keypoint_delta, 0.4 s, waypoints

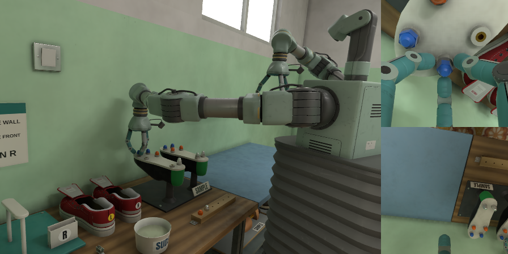R 372 40 1130, 0 100 0, -86 0 -51, 142, tips 0 -82 147, 71 41 147, -71 41 147. L -199 299 1056, 0 100 0, 57 0 -82, 25, tips 0 20 147, 18 -10 146, -17 -10 147. Base. Camera 483, 1 17 99, 100 -6 0

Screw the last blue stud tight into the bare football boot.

R500500500500500500500500500 L500500500495500505505500494t500496500i496502500m504502500 B500500500
